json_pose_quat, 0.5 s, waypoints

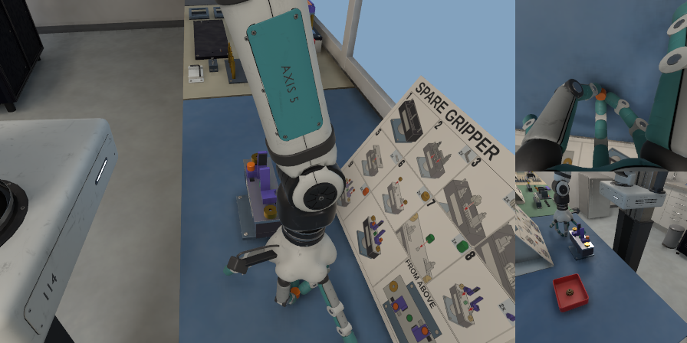R 445 66 15, 0 0 -100, 59 81 0, 12, tips 0 -13 147, 111 -36 131, 8 11 147, -8 11 146, -110 -35 132. Camera 364 -261 548, 4 77 -64, 100 -6 0
{"arm": {"position": [0.445, 0.066, 0.015], "rotation": [0.001, -0.312, -0.950, 0.000], "gripper": 0.012, "thumb": [0.000, -0.013, 0.147], "index": [0.111, -0.036, 0.131], "middle": [0.008, 0.011, 0.147], "ring": [-0.008, 0.011, 0.146], "little": [-0.110, -0.035, 0.132]}}

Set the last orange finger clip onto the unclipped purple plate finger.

{"arm": {"position": [0.446, 0.070, 0.033], "gripper": 0.000, "thumb": [0.000, -0.001, 0.139], "index": [0.100, -0.033, 0.139], "middle": [0.001, 0.001, 0.140], "ring": [-0.002, 0.002, 0.140], "little": [-0.098, -0.031, 0.141]}}
